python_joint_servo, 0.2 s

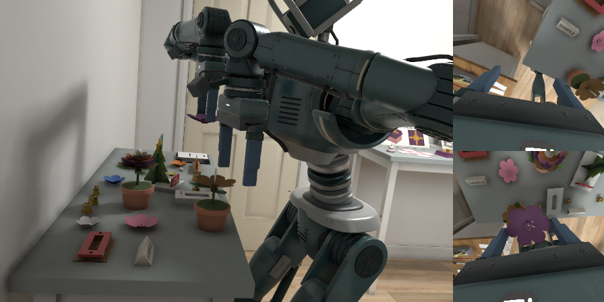R joints 112 14 -83 108 -66 95 -82, 320 11 263, 1 -1 -100, -4 -100 1, 89. L joints 110 75 -92 126 -76 101 -125, 339 305 207, 0 1 -100, 4 -100 -1, 109. Torso joints 395. Base. Camera 564 918 367, -31 -93 -20, -95 30 9
right.servo_j([1.953, 0.251, -1.443, 1.886, -1.155, 1.665, -1.428])
right.gripper.move(0.089)
left.servo_j([1.925, 1.307, -1.612, 2.196, -1.319, 1.768, -2.190])
left.gripper.move(0.109)
torso.move(0.395)
base.move(0.000, 0.000, 0.000)

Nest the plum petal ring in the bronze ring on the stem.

right.servo_j([1.913, 0.128, -1.470, 1.865, -1.215, 1.605, -1.416])
right.gripper.move(0.088)
left.servo_j([1.926, 1.306, -1.612, 2.195, -1.318, 1.768, -2.189])
